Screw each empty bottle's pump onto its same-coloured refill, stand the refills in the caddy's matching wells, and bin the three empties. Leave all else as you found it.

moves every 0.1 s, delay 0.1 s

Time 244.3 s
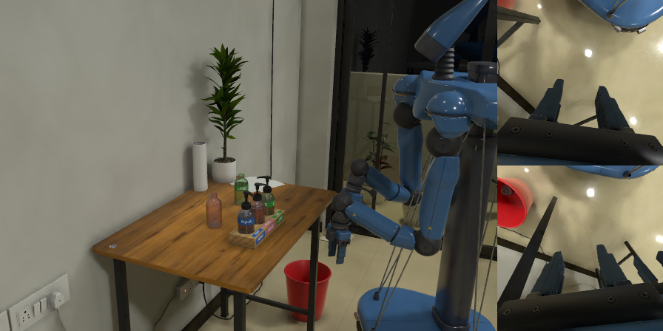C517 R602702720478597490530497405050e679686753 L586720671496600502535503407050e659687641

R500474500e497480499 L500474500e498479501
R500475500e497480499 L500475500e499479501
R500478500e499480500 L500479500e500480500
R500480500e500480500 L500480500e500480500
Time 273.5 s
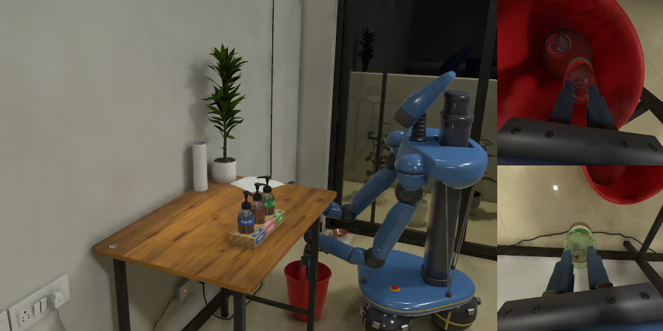C517 R551771849485599500483498401023e633746846 L580820796501600500516500401023e647762753

L500541500
L500536500
L500530500
L500521500
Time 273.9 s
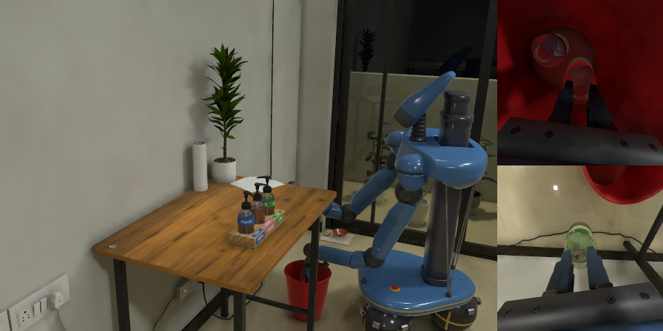C517 R551771849485599500483498401023e633746846 L580835796500600500516500401023e646762754

L500514500
L500509500
L500506500
L500503500
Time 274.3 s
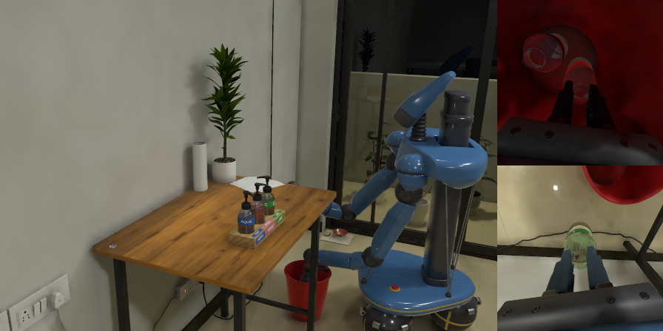C517 R551771849485599500483498401023e633746846 L580842796500600500516500401023e645761754

hold
hold
hold
L500500500500499500527
